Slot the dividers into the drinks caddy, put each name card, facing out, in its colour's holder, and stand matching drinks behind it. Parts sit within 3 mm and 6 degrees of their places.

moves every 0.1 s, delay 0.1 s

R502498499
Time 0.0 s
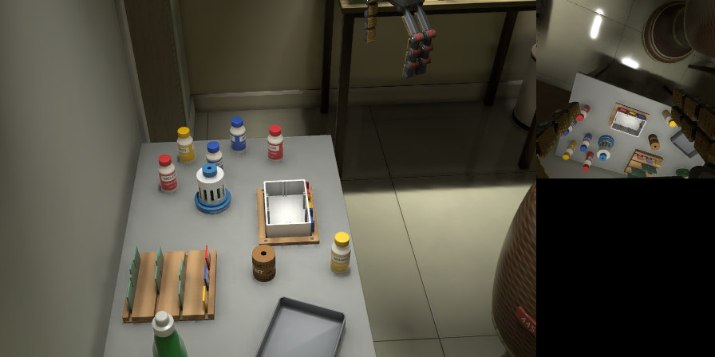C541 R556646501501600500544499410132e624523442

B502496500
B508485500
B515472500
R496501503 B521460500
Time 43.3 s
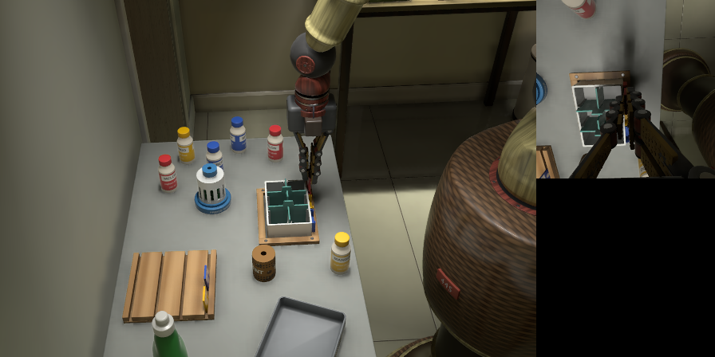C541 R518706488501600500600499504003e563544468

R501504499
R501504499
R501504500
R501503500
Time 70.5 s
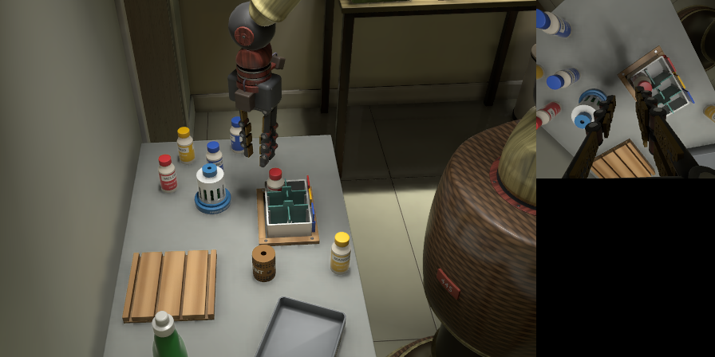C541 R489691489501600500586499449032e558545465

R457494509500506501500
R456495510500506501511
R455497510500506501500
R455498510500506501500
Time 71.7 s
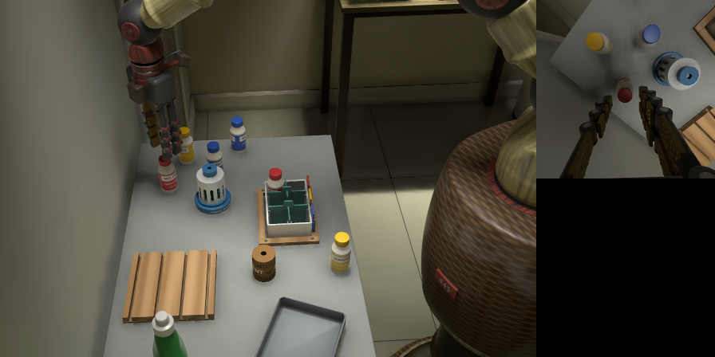C541 R441695501501600500574499432043e528573473

hold
hold
R502506500500501501494
R502513500
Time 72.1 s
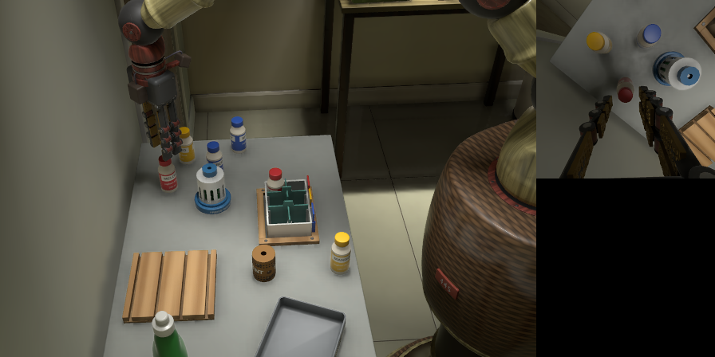C541 R441695501501600500574499432043e528573473

R503515500
R502512500
R502507500
hold
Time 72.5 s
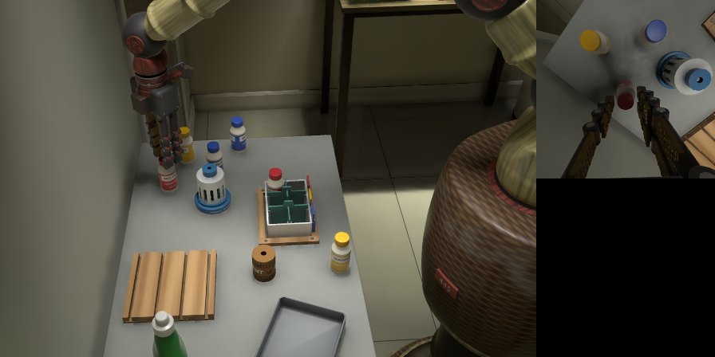C541 R441702501500600500573499432037e527576474

hold
R502498499501500500484
hold
hold
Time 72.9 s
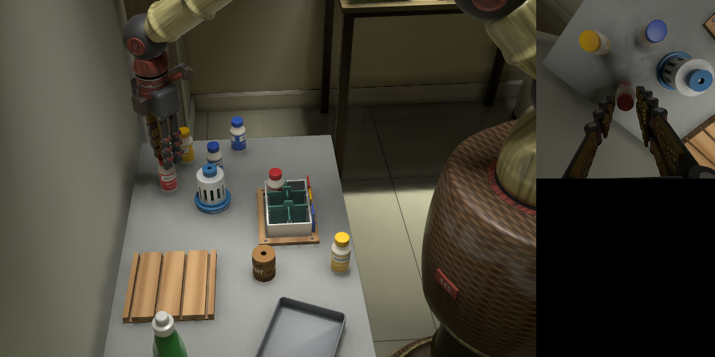C541 R442702501500600500573500432030e527576473

hold
hold
R501498500500500500494
hold
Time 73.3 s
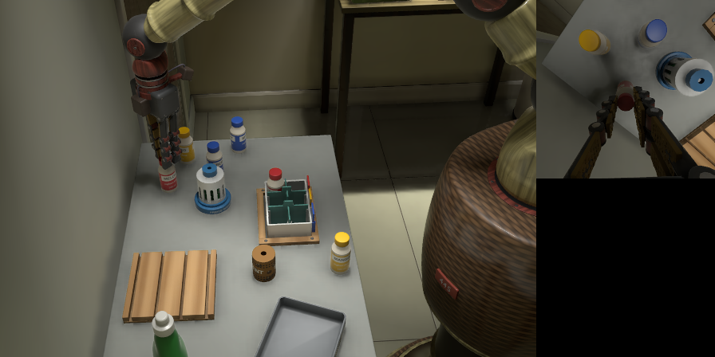C541 R441702501501600500573500432025e527576473

hold
hold
R502490499
R502481499
R502471499
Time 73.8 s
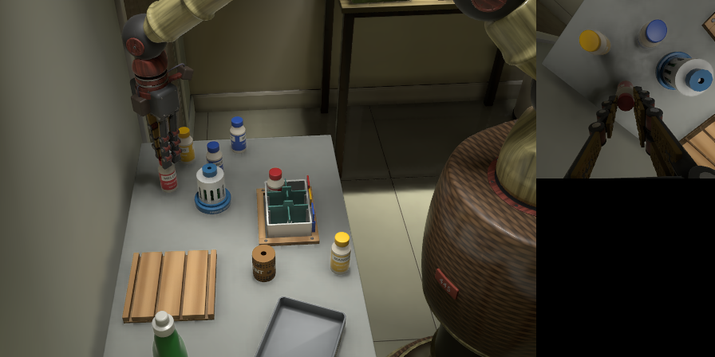C541 R441701501501600500573500432025e527575473

R503467499
R504464499
R508464499
R513463498
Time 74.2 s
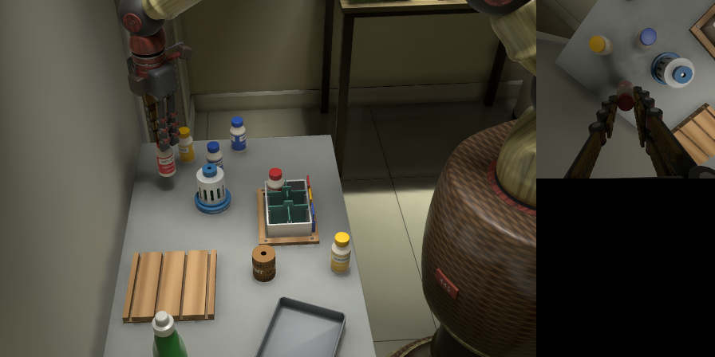C541 R442688501500600501573500432025e531568472

R520463496
R531469493
R540476492
R547485491
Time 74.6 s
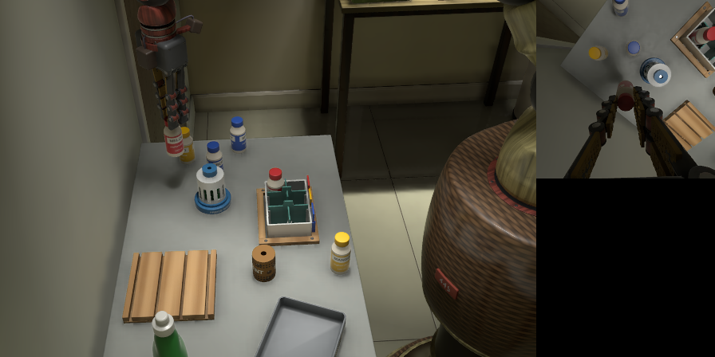C541 R450674499500600501573501432025e541556469

R551493491
R552497490
R552497490
R552496490
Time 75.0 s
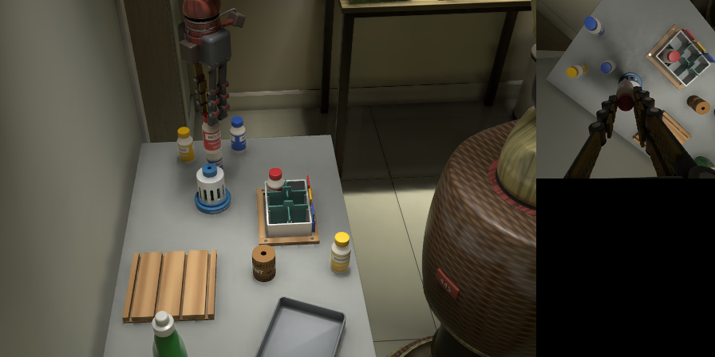C541 R472670495500600501573501432025e556543466

R553497490
R552498490
R551501490
R545507491
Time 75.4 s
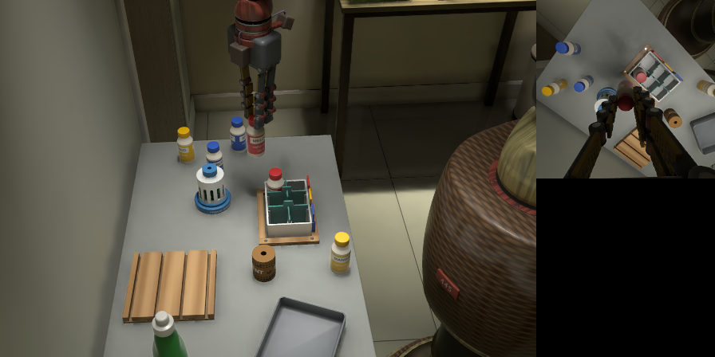C541 R494669491500600501573501432025e572534461

R537514493
R525522495
R515526497
R508523498
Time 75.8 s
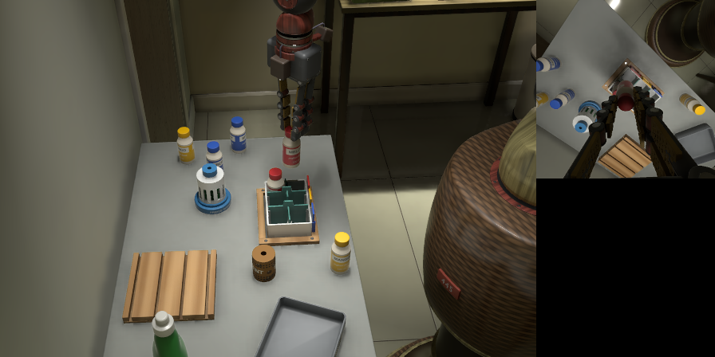C541 R511677487500600500573500432025e577533460

R503516499
R502507500
hold
hold
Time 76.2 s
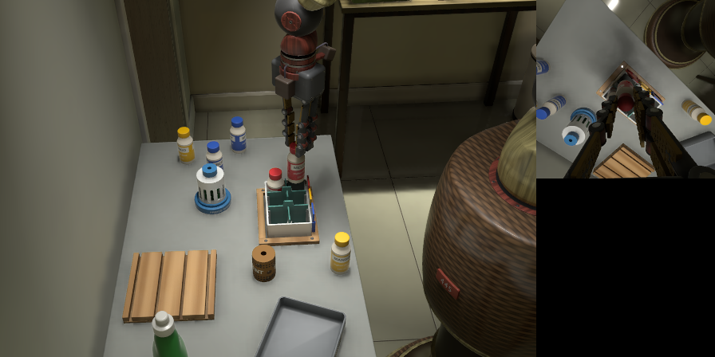C541 R512684487501600500573500432025e575535461

hold
R501504500
R500510500
R501514500
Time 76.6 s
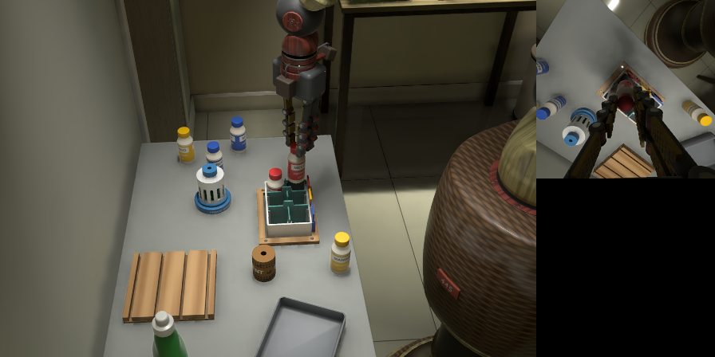C541 R512686487501600500573500432025e573536462

R501514499
R501517499
R502519499
R502520500
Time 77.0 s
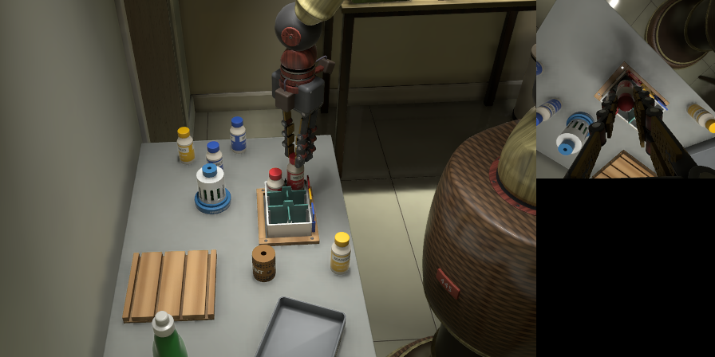C541 R511692487501600500573500432025e570539463

R501517500
R502512499
R502507499500499500510
R501502500500499500506
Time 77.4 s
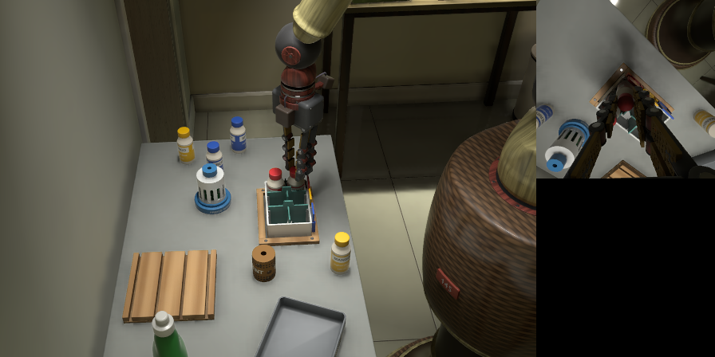C541 R512700487501600500573500432025e565543465

hold
hold
hold
hold
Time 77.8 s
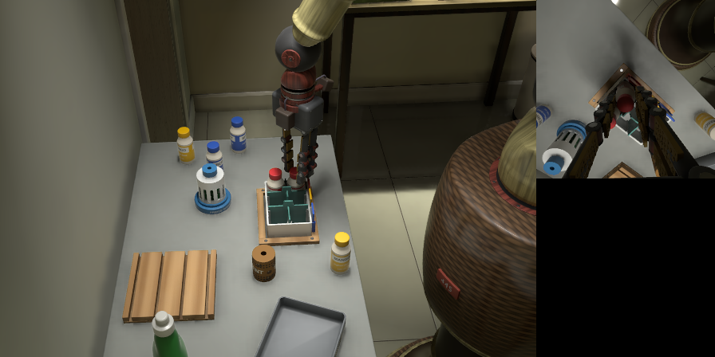C541 R512702487501600500574499432031e564544466

hold
R502498499
hold
hold
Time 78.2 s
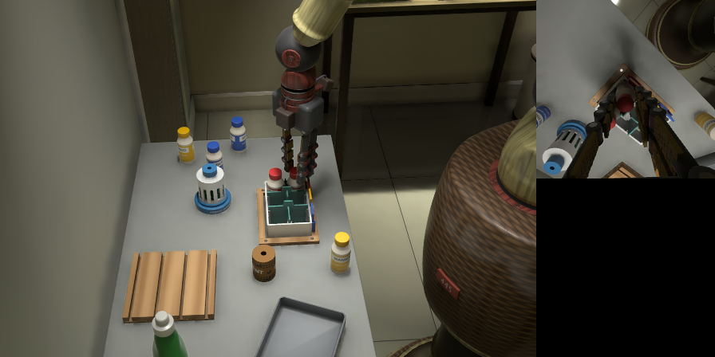C541 R512701487501600500574499432031e564544466

hold
R501490500
R502481499
R505477492
R509479482
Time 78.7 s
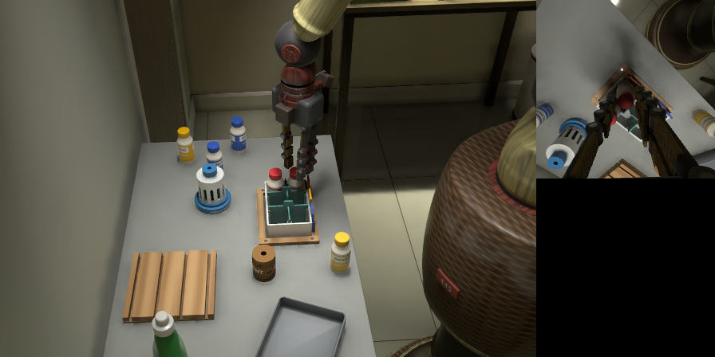C541 R512698487501600500574500432031e567542465

R513484470
R516490461
R518495455
R520498452499500500511
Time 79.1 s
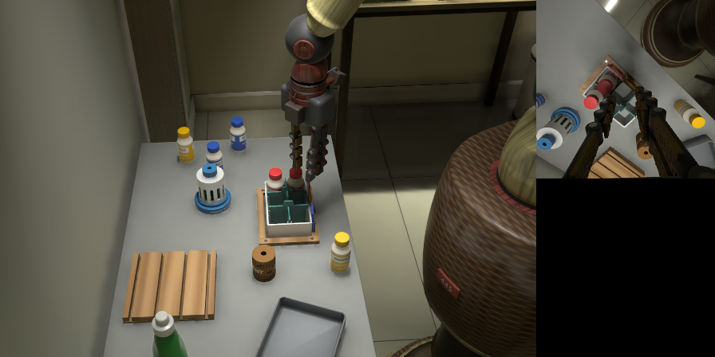C541 R516691475501600501574500432031e574536457

R521500451
R521501452
R519502455
R517504459
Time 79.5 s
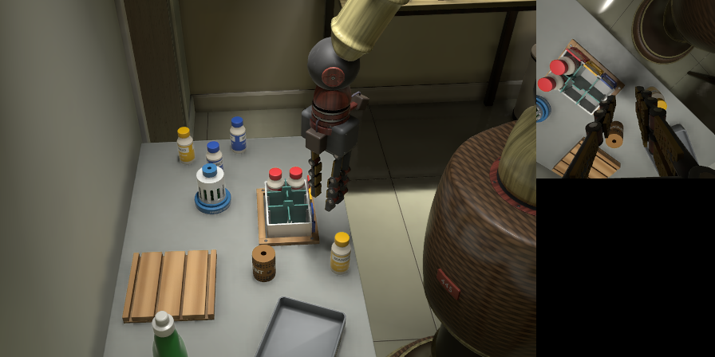C541 R525691454500600501574500432031e580534448

R513506469
R509507480
R505505491
hold
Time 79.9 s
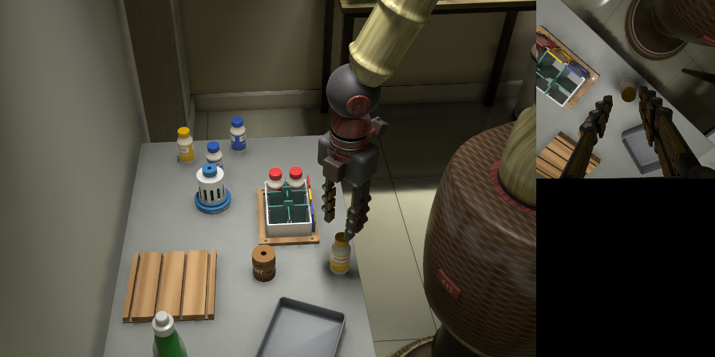C541 R530694441501600501574500432042e581534443

hold
hold
hold
hold
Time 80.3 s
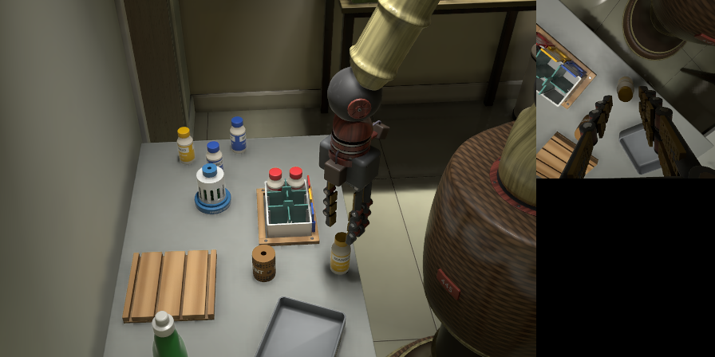C541 R530695440501600500574500432042e581534442

hold
R500499501
hold
hold
R501499500500500501500
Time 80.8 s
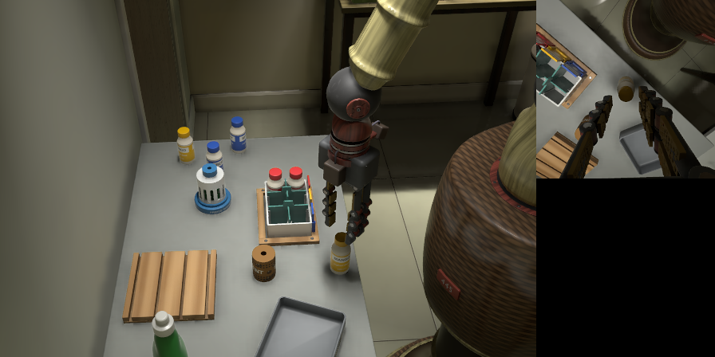C541 R530695440501600500574500432042e581534443

hold
R502502501500500500494
R503509502
R502514502e483508500
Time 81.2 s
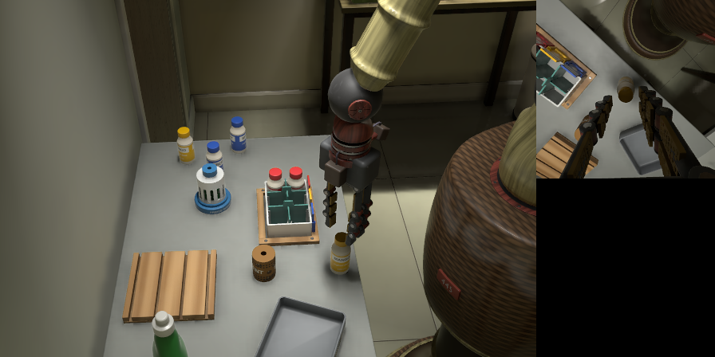C541 R531697440500600500573500432042e579535443

R501515501e483509499
R501511501e488507499
Re494504500
hold
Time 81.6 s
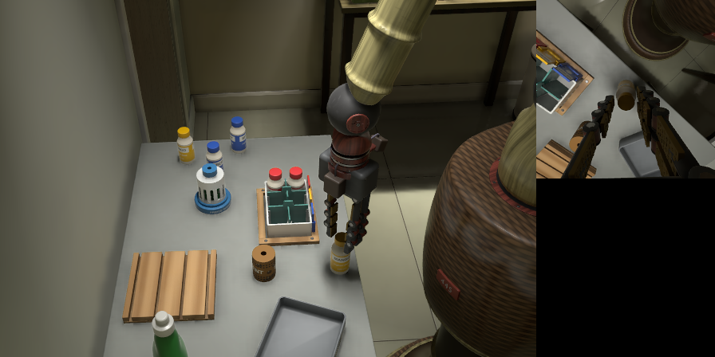C541 R531702441501600500573500432036e575538442

R502498500
R501499500500500500485
hold
hold
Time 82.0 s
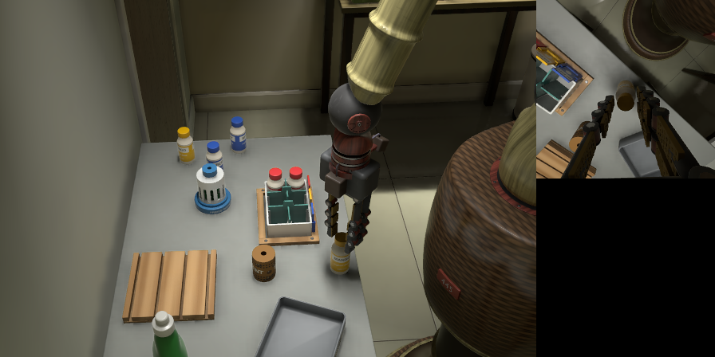C541 R531702441501600500573500432036e574537442

hold
hold
hold
hold
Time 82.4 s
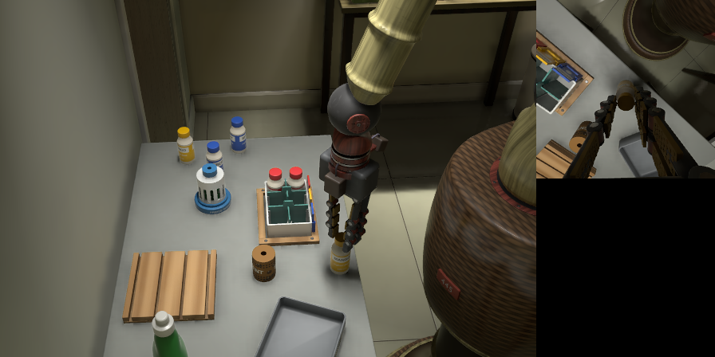C541 R531702441501600500573500432026e574538442

hold
hold
R501498500500500500495
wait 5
R501491500
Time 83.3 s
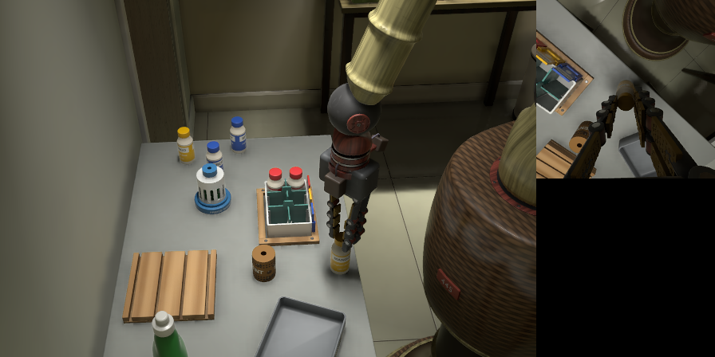C541 R531702441501600500573500432026e574537442

R501482501
R500474503
R497469506500499500500
R490469513500497500500
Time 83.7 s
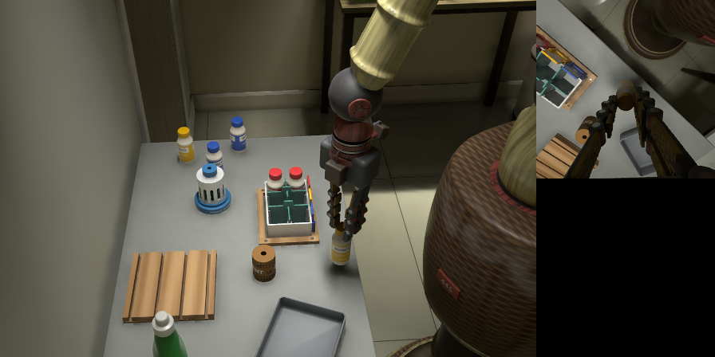C541 R531694441500600500574500432026e580534443

R483472521500496500500
R476476529500494500500
R472480534501493500500
R471483536501493500500
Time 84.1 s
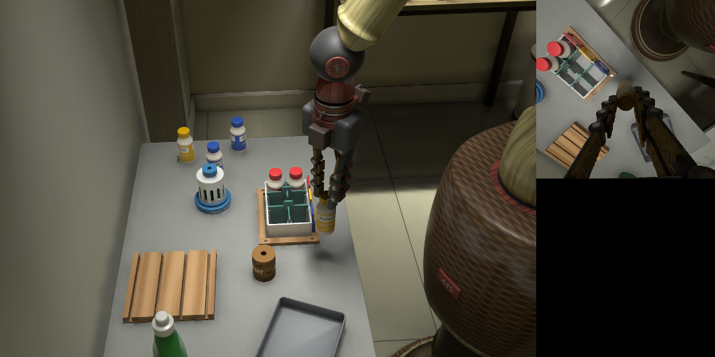C541 R522682451500600499579499438026e586530446

R470484537501492500500
R471486537501492500500
R472488535501493501500
R476492531501494501500
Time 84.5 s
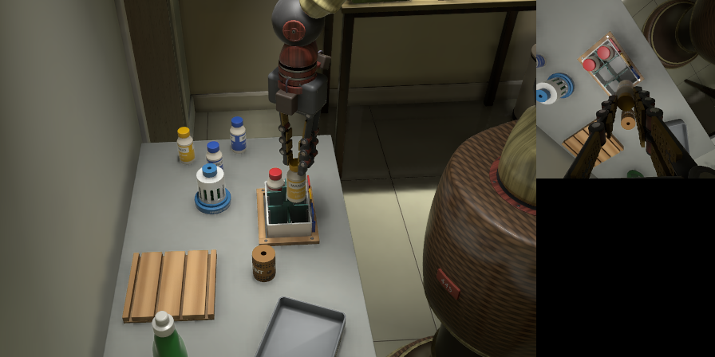C541 R509676467501600499585499448026e580531452

R480496525501495501500
R489507514501497500500
R497517505
R501519500
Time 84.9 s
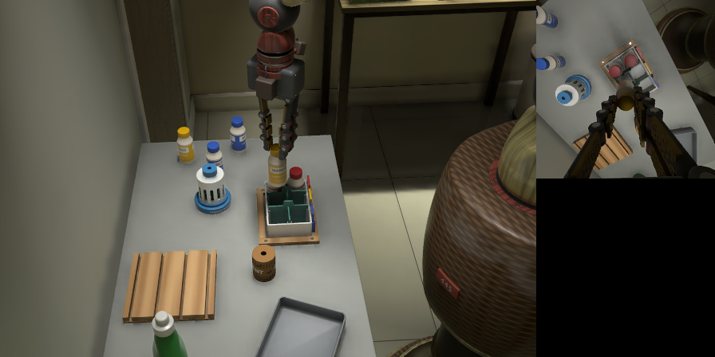C541 R501679477501600500588499453026e571535457

R502516498
R502508499
hold
hold
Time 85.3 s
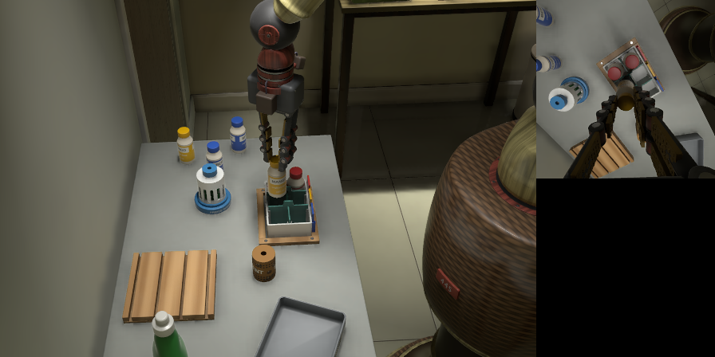C541 R501684476501600500588499453026e569537458

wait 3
R501498499
hold
R502498499
R502498499
hold
hold
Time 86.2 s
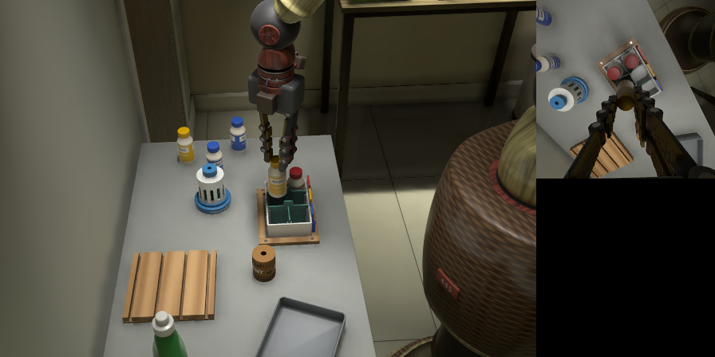C541 R501684476501600500588499453026e569537458

R501504499
R501509499500499501500
R501513500
R501515500
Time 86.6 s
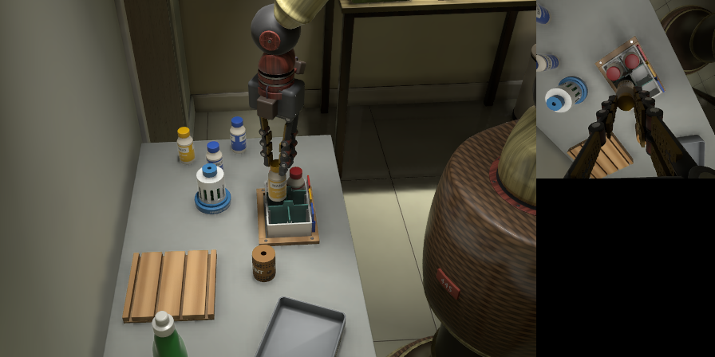C541 R501687476500600500589500454026e567538458

R502518500
R502519499
R502519499
R500516500
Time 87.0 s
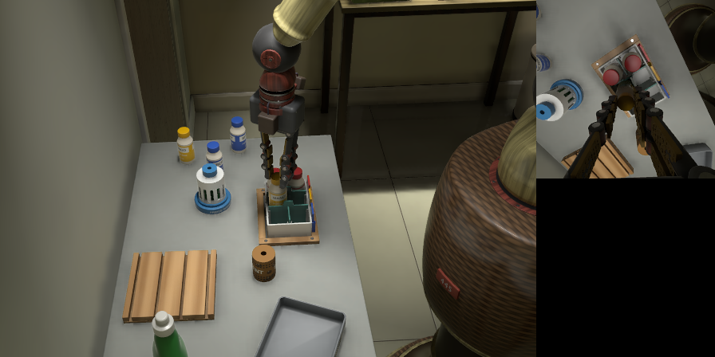C541 R501696476500600500589500454026e562542459

R501512500
R502507500501501500510
R502502499501500500506
hold
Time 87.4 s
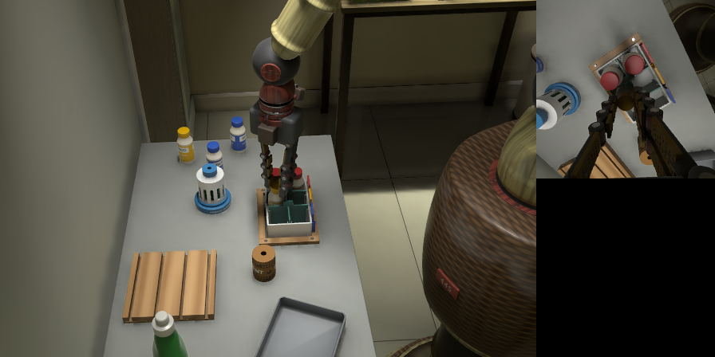C541 R501701476500600501588500453026e559545460

hold
hold
R501499500
hold
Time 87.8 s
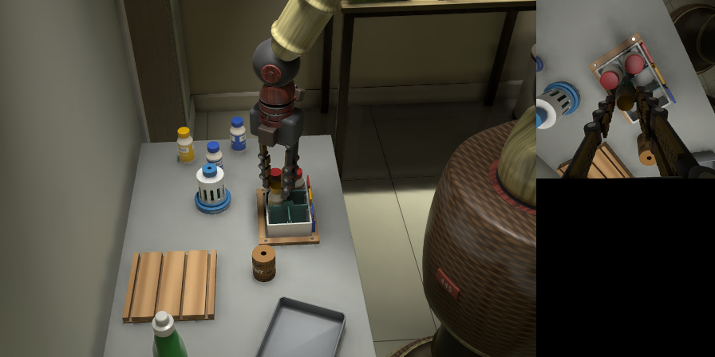C541 R501701476500600501589500454032e558545460

hold
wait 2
R502490500
R501481501
R495478505500501501500
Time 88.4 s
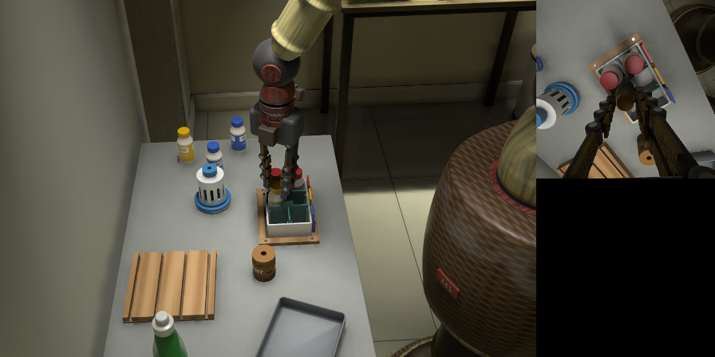C541 R501700476500600501589500454032e559545460

R488480511500502500500
R479485520500504500500
R471490527500505500500
R467494532500505500500
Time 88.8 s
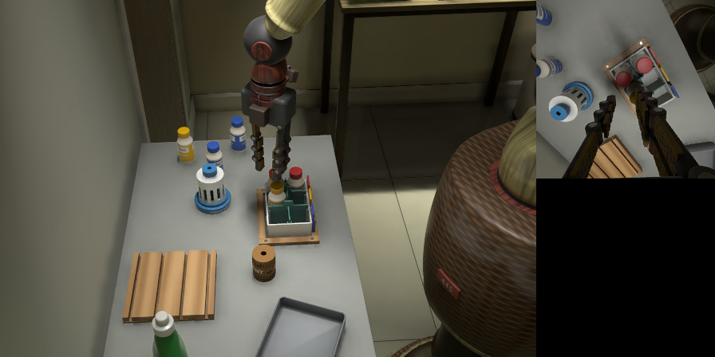C541 R496692481500600501587501451032e560543461

R465495533500505500500
R465497534500505500500
R464498535500505501511
R463498536500506501500
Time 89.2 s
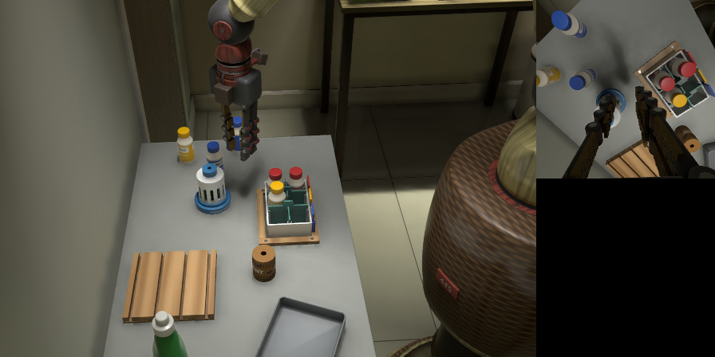C541 R480691496501600500583499444032e551549469

R463499535501506501500
R464500534501505501500
R466500531501505501500
R469501530500505501500
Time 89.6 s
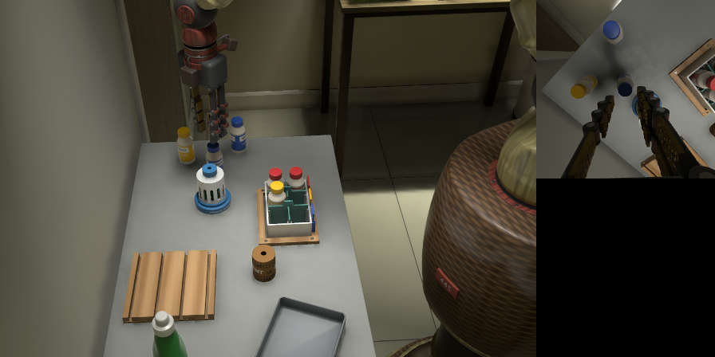C541 R463692512501600500578499438040e541560478

R473502527500504501500
R479504520501503501500
R486505513501502501500
R494502506
